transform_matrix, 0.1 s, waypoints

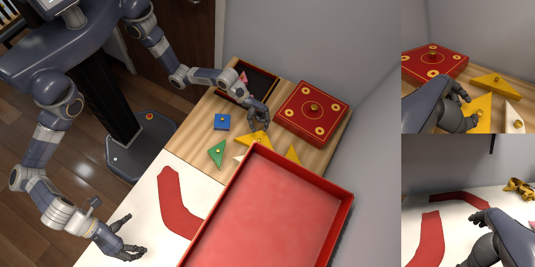R 500 -422 930, 28 50 -82, 87 -50 0, 96, tips 15 -12 123, 21 106 124, 4 106 125, -13 107 122, -28 104 102. L 662 148 864, 43 -57 -70, -80 -60 0, 14, tips 16 -27 124, 15 -67 126, 6 -44 74, -10 -40 66, -21 -39 59. Base. Camera 744 -362 1806, -26 35 -90, 85 53 -4
right matrix: 0.412 0.866 0.284 0.500 0.709 -0.501 0.497 -0.422 0.573 -0.003 -0.820 0.930; gripper: 0.096; thumb: 0.015 -0.012 0.123; index: 0.021 0.106 0.124; middle: 0.004 0.106 0.125; ring: -0.013 0.107 0.122; little: -0.028 0.104 0.102
left matrix: 0.419 -0.798 0.434 0.662 -0.558 -0.603 -0.570 0.148 0.717 -0.003 -0.697 0.864; gripper: 0.014; thumb: 0.016 -0.027 0.124; index: 0.015 -0.067 0.126; middle: 0.006 -0.044 0.074; ring: -0.010 -0.040 0.066; little: -0.021 -0.039 0.059
base: 0.000 0.000 0.000

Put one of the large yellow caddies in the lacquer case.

right matrix: 0.416 0.864 0.283 0.500 0.711 -0.503 0.491 -0.422 0.567 -0.003 -0.824 0.930
left matrix: 0.419 -0.798 0.433 0.666 -0.558 -0.603 -0.570 0.142 0.716 -0.002 -0.698 0.856; gripper: 0.015; thumb: 0.016 -0.026 0.124; ring: -0.010 -0.041 0.065
